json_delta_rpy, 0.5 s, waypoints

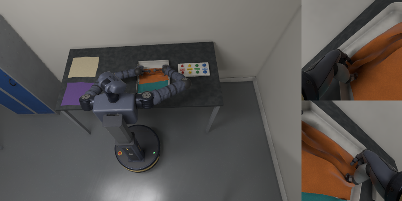R 570 -353 22, 1 0 -100, 100 -1 1, 19, tips 15 22 124, 15 68 125, 6 44 73, -10 40 64, -21 39 58. L 578 -129 20, 5 0 -100, -100 1 -5, 20, tips 15 -23 124, 15 -71 125, 7 -44 75, -10 -41 65, -21 -39 60. Base. Camera -626 -380 1734, 46 9 -88, 1 -100 -9

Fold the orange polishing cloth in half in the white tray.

{"right": {"position": {"x": 0.0, "y": -0.4, "z": -4.2}, "grip": 0.29, "thumb": {"thumb_x": 0.0, "thumb_y": -4.0, "thumb_z": 1.0}, "index": {"index_x": -0.7, "index_y": 8.7, "index_z": 0.6}, "middle": {"middle_x": 0.0, "middle_y": 0.0, "middle_z": 1.0}, "ring": {"ring_x": 0.0, "ring_y": 0.0, "ring_z": 2.0}, "little": {"little_x": 0.0, "little_y": 0.0, "little_z": 1.0}}, "left": {"position": {"x": 0.1, "y": -0.2, "z": -2.2}, "rotation": {"roll": 0.0, "pitch": 0.3, "yaw": 0.0}, "thumb": {"thumb_x": 0.2, "thumb_y": 0.1, "thumb_z": 0.0}, "index": {"index_x": -0.1, "index_y": -0.1, "index_z": 0.0}, "middle": {"middle_x": 0.0, "middle_y": 0.0, "middle_z": 0.1}, "little": {"little_x": 0.2, "little_y": 0.0, "little_z": 0.1}}, "base": {"forward": 0.3, "left": 0.0, "turn_left": 0.0}}
